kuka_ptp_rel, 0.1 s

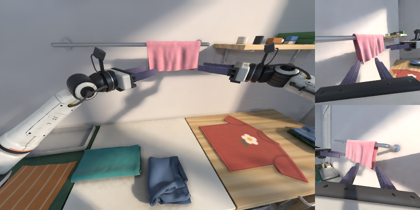R joints 89 73 -77 88 -22 32 -66, 633 -302 1212, 72 69 -1, 69 -72 0, 64. L joints 68 27 -49 97 -123 32 12, 635 -44 1202, 63 -77 0, -77 -63 0, 57. Torso joints 324. Base. Head -9 32. Camera 159 -13 1316, 84 -13 -52, -15 -99 0

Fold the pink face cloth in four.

R: PTP_REL {A1 0.87, A2 -0.89, A3 -1.21, A4 -0.37, A5 0.37, A6 -0.65, A7 -0.31}
L: PTP_REL {A1 0.20, A2 -1.03, A3 -0.29, A4 -1.11, A5 -0.41, A6 -0.25, A7 -0.16}
L: GRIP(64.4)
SET_torso({t1 0.9})
